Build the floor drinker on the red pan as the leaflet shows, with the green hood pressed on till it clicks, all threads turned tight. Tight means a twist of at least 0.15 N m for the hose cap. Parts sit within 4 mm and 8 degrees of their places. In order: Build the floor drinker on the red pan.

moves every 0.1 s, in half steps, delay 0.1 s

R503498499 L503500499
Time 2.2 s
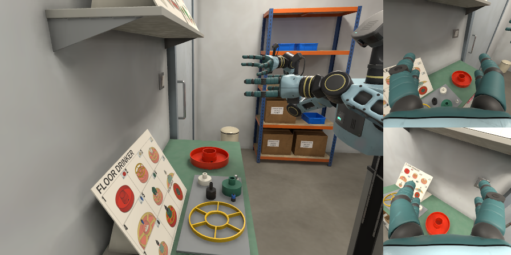C518 R570519541407507464464472589111t519434631i519566631m481566631r481434631e651580588 L554528444432507573573499569112t519566631i519434631m481434631r481566631e633552346

R503494499 L503494499
R503484499e500486500 L503484499e497486501
R502468501e501470498 L503468499e497470501
R504452502e501454498 L504452502e500452500
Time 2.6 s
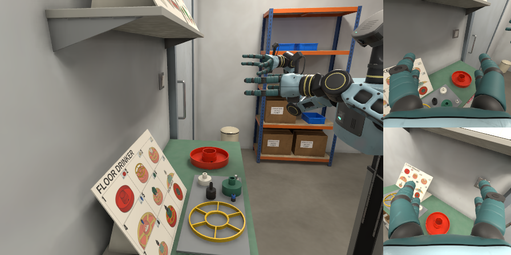C518 R570516541407507464464472589111t519434631i519566631m481566631r481434631e651577588 L554525444432507573573499569112t519566631i519434631m481434631r481566631e633550346

R504438500e498438504 L504438502e493450501
R504436500e498436506 L504434500e492452503
R503440499e498440504 L503438499e492454503
R502442501e499442502 L503442499e495452502
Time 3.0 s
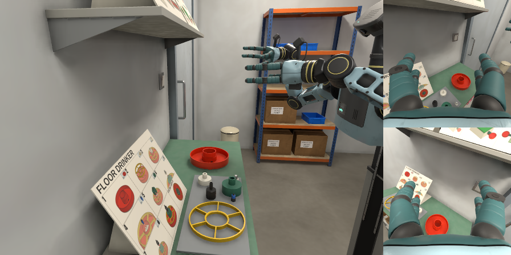C518 R570506541407507464464472589111t519434631i519566631m481566631r481434631e651567589 L554515444432507573573499569112t519566631i519434631m481434631r481566631e632541346

R503444499e500446500 L503446499e497448501
R503444499e500446500 L503444499e500446500
R503446499e499448497 L503446499e500444500
R503444499e500446500 L503444499e500444500
